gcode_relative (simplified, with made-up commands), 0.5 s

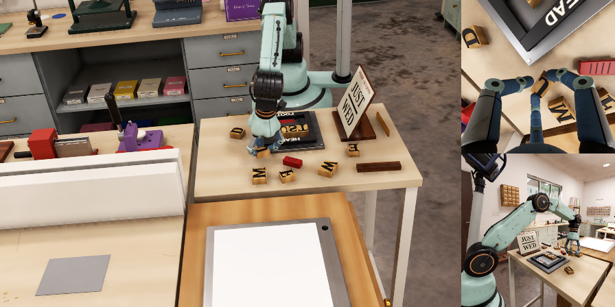R 521 -18 51, -23 -17 -96, 81 51 -29, 32, tips 0 -17 142, 26 8 145, -27 9 145. Base. Camera 1793 238 904, -80 -22 -55, -20 97 -10

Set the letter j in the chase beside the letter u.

G91 G1 X-59.9 Y2.2 Z17.9 A-8.7 B-14.7 C37.0 S17.5
